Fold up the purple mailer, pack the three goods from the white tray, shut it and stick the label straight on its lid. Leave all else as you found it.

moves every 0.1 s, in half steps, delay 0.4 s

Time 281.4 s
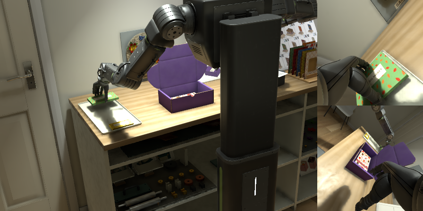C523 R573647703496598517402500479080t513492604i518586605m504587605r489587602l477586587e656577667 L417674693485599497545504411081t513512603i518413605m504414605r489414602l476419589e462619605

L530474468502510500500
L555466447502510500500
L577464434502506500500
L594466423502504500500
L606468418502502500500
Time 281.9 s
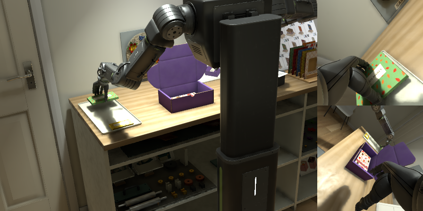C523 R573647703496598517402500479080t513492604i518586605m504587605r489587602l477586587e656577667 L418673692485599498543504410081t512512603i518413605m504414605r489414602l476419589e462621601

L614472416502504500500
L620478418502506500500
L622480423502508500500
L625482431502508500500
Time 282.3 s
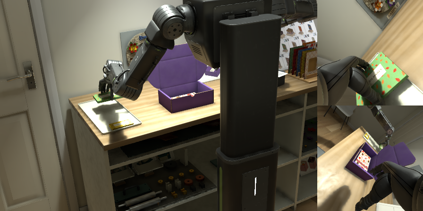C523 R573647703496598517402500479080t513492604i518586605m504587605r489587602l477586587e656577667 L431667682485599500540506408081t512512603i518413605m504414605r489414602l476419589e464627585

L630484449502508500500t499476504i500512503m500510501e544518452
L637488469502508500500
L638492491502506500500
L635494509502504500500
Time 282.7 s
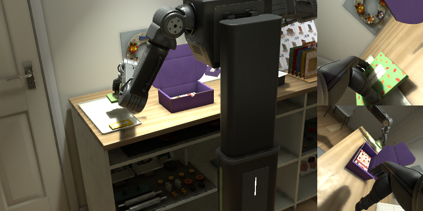C523 R573647703496598517402500479080t513492604i518586605m504587605r489587602l477586587e656577668 L451663668484599502536508407081t512512603i518413605m504414605r489414602l476419589e471631569

L629496523504502500500
L626496535506500502500
L620498544506500502500
L615498550506498502500
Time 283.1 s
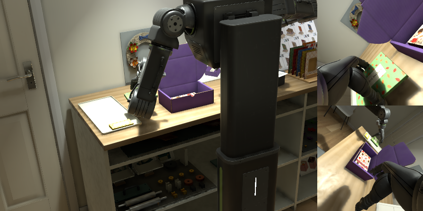C523 R573647703496598517402500479080t513492604i518586605m504587605r489587602l477586587e656577668 L474662664483598504533510406081t512511603i518412605m504414605r489414602l476419589e481635567

L607498554506496500500
L599498557504494500500t499477504r501504501
L591500557502492500500e560494571
L581506556500490500500e534490578
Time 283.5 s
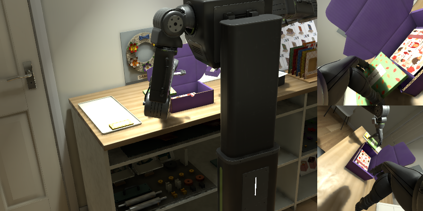C523 R573647703496598517402500479080t513492604i518586605m504587605r489587602l477586587e656577668 L495661670482598507532513406081t512511603i518412605m504414605r489414602l476419589e495639575

L567518551498490496500e506486580
L550532545494494494500e486484579
L532548534490498495500e479484565
L517558523488500493500e479484551
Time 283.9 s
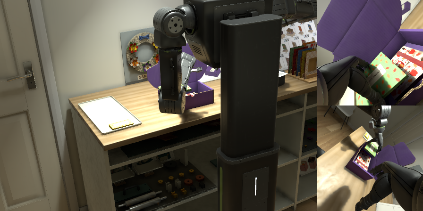C523 R573647703496598517402500479080t513492604i518586605m504587605r489587602l477586587e656577668 L513662681481598508536514408081t512511603i518412605m504414605r490414602l476419589e506639587

L507560510490500495500e486490531
L500554502492500494500e493494516
L500542498
L498530498t498478504r500504501
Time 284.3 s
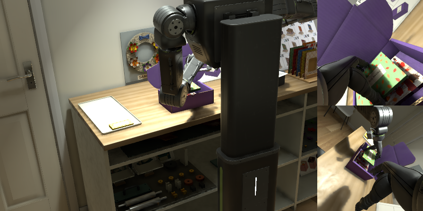C523 R573647703496598517402500479080t513492604i518586605m504587605r489587602l477586587e656577668 L521668688483599503540510409081t512511603i518412605m504414605r490414602l476419589e504636598

hold
hold
hold
hold
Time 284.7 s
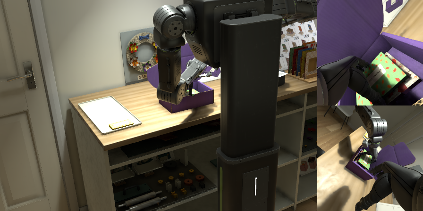C523 R573647703496598517402500479080t513492604i518586605m504587605r489587602l477586587e656577668 L522677689485599498540504409081t512511603i518412605m504414605r490414602l476419589e503635600

L500500498t500489503i500506502m500505501r500502500
L500500498500502500500t501500500i499500500m500500501r500501500
Lt500501500i500499500m500499500r500499500l500499500
L500500496500500500500t500501499i500499499m500498499r500498500l500498499
L500498496t500501499i501498499m500498499r500497500l500498499
L500494496t500501499i500497499m500497499r500497499l500497498
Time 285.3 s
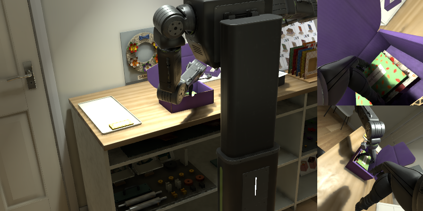C523 R573647703496598517402500479080t513492604i518586605m504587605r489587602l477586587e656577668 L522679689486599498540504408081t511513602i518412605m504413606r490414602l476419589e503635600

L500484496t500507496i500489494m500490495r500490495l500491495
L500468494t501508495i500487492l500487492
L502442494t499505497i500490494m500493496r500492496e512502497
L499420490502502502500t500499500i500495496e543506482
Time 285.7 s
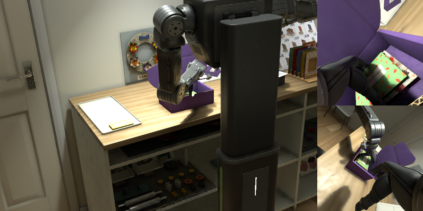C523 R573647703496598517402500479080t513492604i518586605m504587605r489587602l477586587e656577668 L522679689486599498540504408081t512516601i518411604m504411605r490411602l477418589e503636600

L485410473510508505500i500498498l499496497e528512456
L466416454516518507500t501498501
L439438437514532505500
L416462426506546504500i501497498
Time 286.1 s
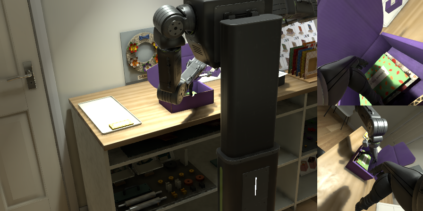C523 R573647703496598517402500479080t513492604i518586605m504587605r489587602l477586587e656577668 L522672689486599498540504408081t512523597i517402600m503402600r489401597l477406582e506636599

L396480417500558500500
L385490414496566500500e327464405
L383494414496568500500
L385498414496568500500
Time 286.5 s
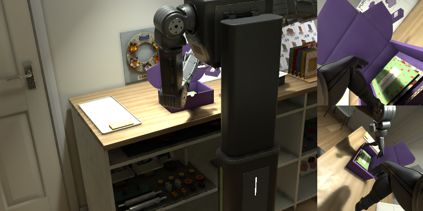C523 R574647703496598517402500479080t513492604i518586605m504587605r489587602l477586587e656577668 L516659682484598508528512405081t512520598i517403601m504401600r489401597l476404579e498638586

L389502416494566500500
L390504418494566500500
L392506420496564500500
L392508422496560500500
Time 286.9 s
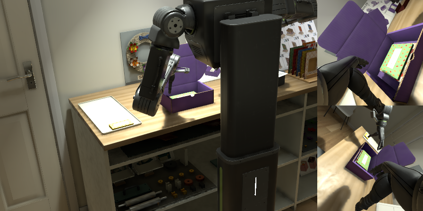C523 R573647703496598517402500479080t513492604i518586605m504587605r489587602l477586587e656577668 L497658668487598512490511401081t512520599i518403601m504401600r490401597l476403579e469630569

L394508427496554500500
L396510431496550500500
L398512435498546502500
L403514439498542502500
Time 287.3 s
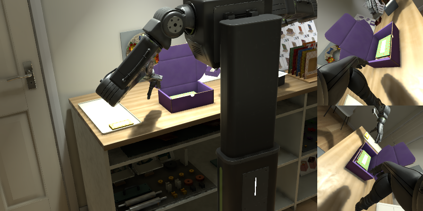C523 R573647703496598517402500479080t513492604i518586605m504587605r489587602l477586587e656577668 L480659654491599514453508412081t512520599i518403601m504401600r490401597l476403579e444606558

L409516443498540502500
L413516446498540502500
L419518448500538502500
L427518454500534502500i500497498
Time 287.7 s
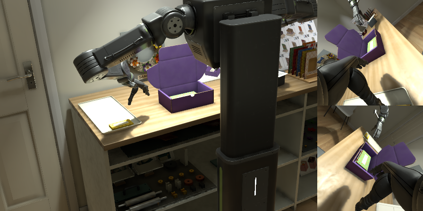C523 R573647703496598517402500479080t513492604i518586605m504587605r489587602l477586587e656577668 L463661643495599514428506430081t512520599i518403600m504401600r490401597l476403579e435587555

L450512467500524502500
hold
hold
hold
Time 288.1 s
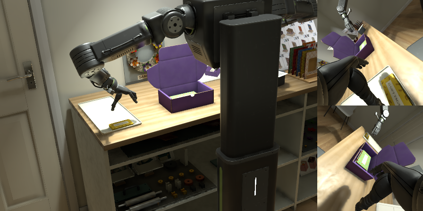C523 R573647703496598517402500479080t513492604i518586605m504587605r489587602l477586587e656577668 L448664634497599514414505449081t512520599i518402600m504401600r490401597l476403579e435585554

L502500498
hold
L504514498t500502498i500496496m500497498r500497498l500498498
L508542500t498506495i500491493m500493495r500494495l500496496
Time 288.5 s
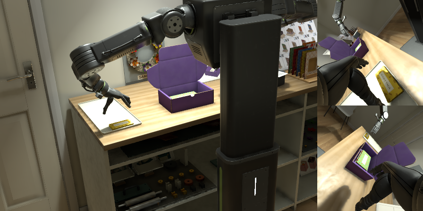C523 R573647703496598517402500479080t513492604i518586605m504587605r489587602l477586587e656577668 L443666631497599514411504456081t512520599i518403600m504401600r490401597l476403579e435586554

L512562501i500492493r500494495
L512568501t501504497i500496496l499496496
L510562499500502500500
L506554498
L504546498500500500500
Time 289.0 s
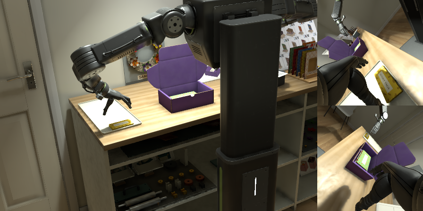C523 R573647703496598517402500479080t513492604i518586605m504587605r489587602l477586587e656577668 L444670631497599514411504456081t511524596i518397596m504397597r489397594l476402578e437591555

L502538498
L502526498
hold
hold
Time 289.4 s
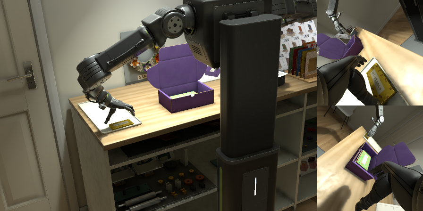C523 R573647703496598517402500479080t513492604i518586605m504587605r489587602l477586587e656577668 L445680631498599514410504456081t513526594i518395594m503394595r489394592l475399575e440599557

hold
hold
Lt500495503i500504503m500505503r500505504l501505504
hold
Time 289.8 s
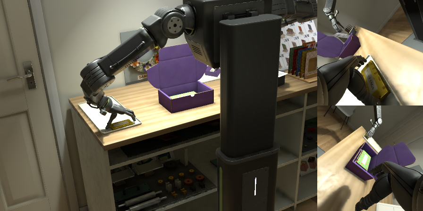C523 R573647703496598517402500479080t513492604i518586605m504587605r489587602l477586587e656577668 L445685631498599514410504456081t513526594i518395594m503394595r489394592l475399574e441601558

Lt500496503i500504503m500505504r500505504l501505505
Li500504503m500504503r500505503l500505504
Lt500499501i500504503m500504503r500505503l500508506
Lt500499501i500504503m500505503r500505503l500509506
Lt500497501i500505503m500505503r500505503l500506504
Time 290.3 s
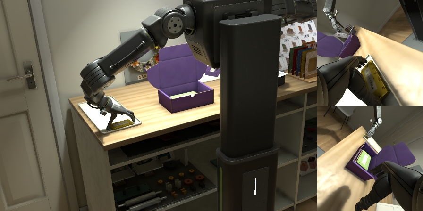C523 R573647703496598517402500479080t513492604i518586605m504587605r489587602l477586587e656577668 L445685631498599514410504456081t513522597i518399597m504399598r489399596l477405580e441601558

Lt500496502i500506503m500505503r500505503l500503502
Lt500496502i500506503m500505503r500505503
Li500502502m500505503r500505502l500503502
Lt500501500i500499500m500501500r500501500l500501501
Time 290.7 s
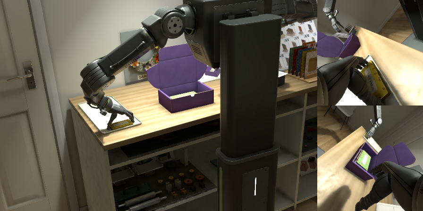C523 R573647703496598517402500479080t513492604i518586605m504587605r489587602l477586587e656577668 L445685631498599514410504456081t513520598i518404600m504404602r490405599l477414587e441601558

Lt499494502i500504501m500502500r500502500l500498499
Lt499487504i500508502m500503500
Lt499481505i500510502m500504500
Lm500505500
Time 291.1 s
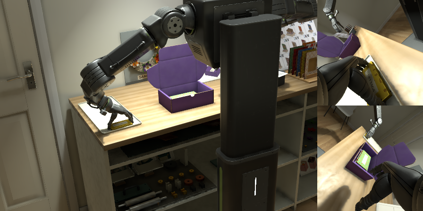C523 R573647703496598517402500479080t513492604i518586605m504587605r489587602l477586587e656577668 L445685631498599514410504456081t513518600i518405602m504408605r489408601l477416588e441601558

Lt499485504m500506501
L502502500t500486503i500510503r500503501
hold
L502500500
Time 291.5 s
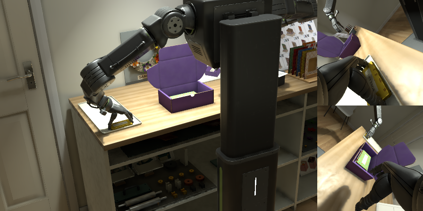C523 R573647703496598517402500479080t513492604i518586605m504587605r489587602l477586587e656577668 L445685631498599514410504456081t513514601i518407602m503407603r489407601l477413586e441601558

L502494500
L502486498t499488502m500507501r500504501
L502478498
L502464498
L502448498t497489502i500512503m500508501
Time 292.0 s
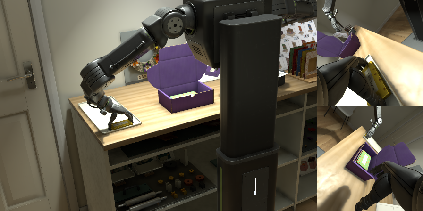C523 R573647703496598517402500479080t513492604i518586605m504587605r489587602l477586587e656577668 L445684631497599514410504456081t513514602i518406602m503407604r489407600l477413586e441601558

L500450498
L500466498
hold
hold
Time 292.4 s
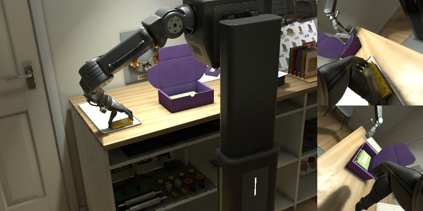C523 R573647703496598517402500479080t513492604i518586605m504587605r489587602l477586587e656577668 L445680631498599514410504456081t514513602i518406601m504407603r489407600l477413586e439597557

hold
L513484515500508500500t497489502r501504501
L528468533500516500500
L555454553
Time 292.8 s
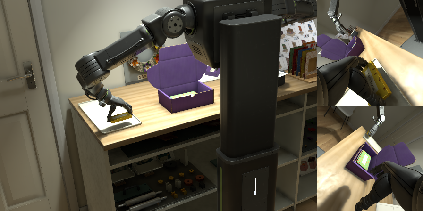C523 R573647703496598517402500479080t513492604i518586605m504587605r489587602l477586587e656577668 L445675631498599514410504456081t513514601i518407601m504407603r489407600l477413586e438594556

L578452566
L596456577502500500500
L608460582502496500500t497490502i500511504m500508502
L615468584
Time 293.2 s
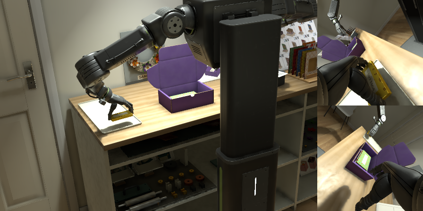C523 R573647703496598517402500479080t513492604i518586605m504587605r489587602l477586587e656577668 L448672634498599514408504461081t513514601i518407601m504407603r490408600l477413586e438595558

L617474586
L619482586502498498500
L616490582
L616494580
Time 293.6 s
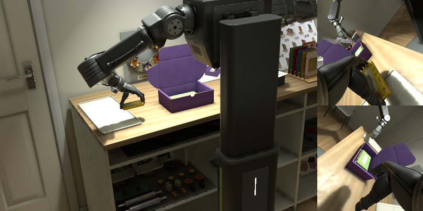C523 R573647703496598517402500479080t513492604i518586605m504587605r489587602l477586587e656577668 L464665648498599514408504461081t513514601i518407602m504407604r490408600l477413586e439601566

L616496576
L612496570
L608498566t499491502r500503501
L601498561
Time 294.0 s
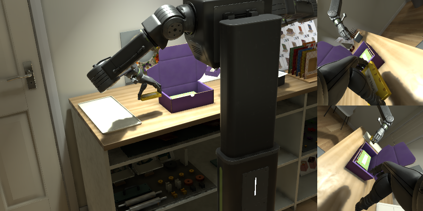C523 R573647703496598517402500479080t513492604i518586605m504587605r489587602l477586587e656577668 L484663663499599514408504460081t512514601i518407602m504407604r490408600l477413586e446611580

L595500557
L585504552
L576510544
L562528535
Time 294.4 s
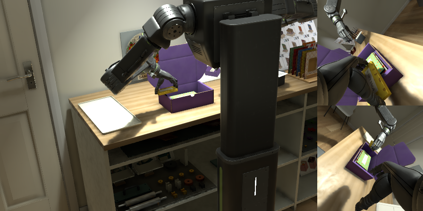C523 R573647703496598517402500479080t513492604i518586605m504587605r489587602l477586587e656577667 L503662675499599514408504460081t512514601i518407602m504407604r490408600l477413586e456618595

L550544527r500504502
L529554517
L514556505
L504546500r500506502
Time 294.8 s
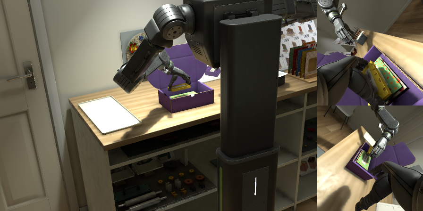C523 R573647703496598517402500479080t513492604i518586605m504587605r489587602l477586587e656577667 L518664684499599514408504460081t513514601i518407602m504407604r490408600l477413586e466621605

L500532498
L500518496
hold
hold
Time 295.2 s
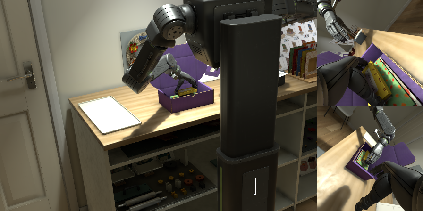C523 R573647703496598517402500479080t513492604i518586605m504587605r489587602l477586587e656577667 L523673688499599514408505460081t513514601i518407602m504408604r490408601l477413586e471624607

L498500498
hold
hold
L498500498500500500500t499495502i500505502m500503501r500503501
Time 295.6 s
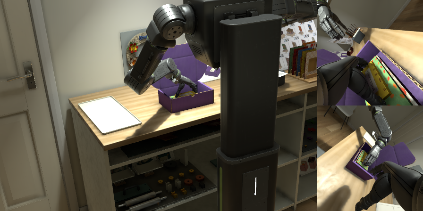C523 R573647703496598517402500479080t513492604i518586605m504587605r489587602l477586587e656577667 L523676688499599515408505460081t513514601i518407602m504408604r490408601l477413586e472624607

Lt499500500i500501500m500501500r500500501
Lt500501499i500499499m500499499r500499499l500499500
Lt500500499i500498499m500498499r500498499l500498499
L500498498t500501499i500498499m500498499r500498498l500497498
L500494496t499502499i500498498m500497498r500497498
L500480496t501507496i500493495m500491494r500493495l500492494
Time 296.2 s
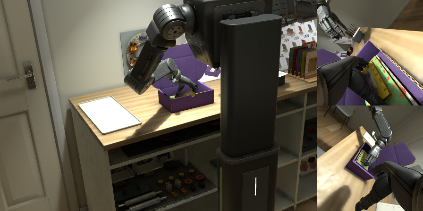C523 R573647703496598517402500479080t513492604i518586605m504587605r489587602l477586587e656577667 L523676688498599515408504460081t513517600i518406601m504407604r489407601l477413586e472624607

L498466496t500507496r500492495l499489491
L498442494t499504497m500495496r500493496
L491422488500498500500t499501498
L471414474500496500500
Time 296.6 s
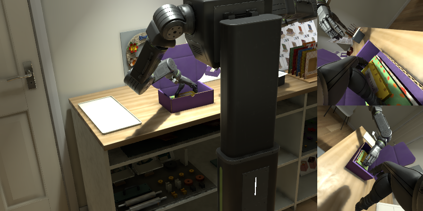C523 R573647703496598517402500479080t513492604i518586605m504587605r489587602l477586587e656577667 L523675688498599515408504460081t513520599i518403599m504402601r489403598l477411585e471624607

L446418457498492502500r500500499
L423432440498490502500
L404444431500488504500t501501500
L392456426500488504500
